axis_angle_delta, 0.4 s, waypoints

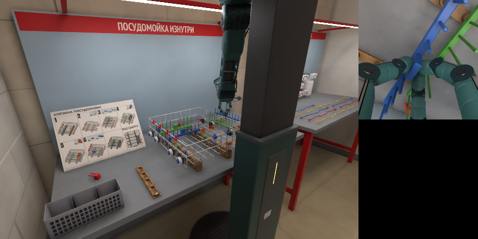R 402 -303 101, 1 -1 -100, -4 100 -1, 5, tips 0 -17 153, 7 4 150, -7 4 149. Base. Camera -478 595 505, 81 -47 -34, -51 -86 -4

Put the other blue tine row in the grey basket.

position: -2.1 4.4 8.4; rotation: -0.12 -0.12 0.99 10.5; gripper: 0.0; thumb: 0.0 2.7 -1.6; index: -1.1 -1.5 -1.0; middle: 0.9 -1.4 -0.8
base: 0.0 0.0 0.0
